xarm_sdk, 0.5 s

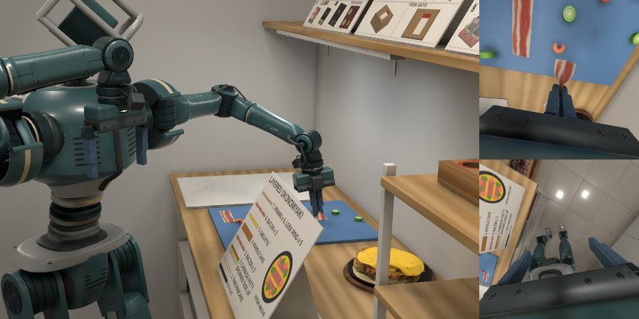R 323 -141 398, 0 0 -100, 0 -100 0, 110. L 325 595 103, 14 8 -99, 63 76 15, 4. Base. Camera 1221 -893 711, -60 76 -25, 78 62 0
right.set_servo_cartesian([323.1, -140.6, 398.0, -179.9, 0.0, 0.0])
right.set_gripper_position(850)
left.set_servo_cartesian([324.7, 594.9, 102.6, 171.1, 3.2, 139.7])
left.set_gripper_position(28)
base.move(0.0, 0.0, 0.0)

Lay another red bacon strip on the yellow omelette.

right.set_servo_cartesian([323.3, -141.0, 397.8, -179.9, 0.0, 0.0])
left.set_servo_cartesian([470.1, 563.2, 102.0, 166.4, 5.0, 139.4])
left.set_gripper_position(40)
base.move(-0.2, 0.1, 0.0)
